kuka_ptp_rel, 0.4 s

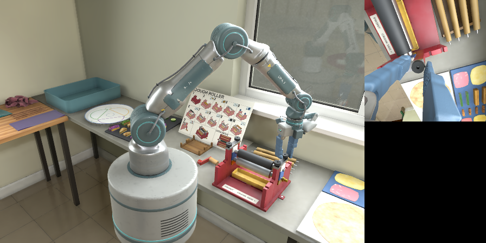R joints 112 39 95 0 46 84, -188 -546 189, 0 0 -100, -29 -96 0, 34. Torso joints 253. Base. Camera -828 380 838, 77 -48 -43, -53 -85 0

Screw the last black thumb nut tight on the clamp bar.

PTP_REL {A1 -1.16, A2 -0.54, A3 1.10, A4 -0.22, A5 -0.16, A6 -46.40}
